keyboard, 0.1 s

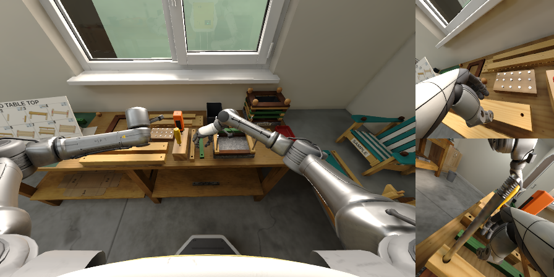R -31 622 492, -20 98 -3, -97 -20 -12, 30, tips 15 28 134, 25 74 135, 6 74 135, -12 74 131. L -317 547 490, 0 100 0, 63 0 -77, 35, tips 14 -25 134, 25 -76 135, 7 -76 135, -11 -77 132. Base. Head 0 49. Camera 670, 0 75 66, 100 0 0

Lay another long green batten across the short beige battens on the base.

R> f7 L> x1
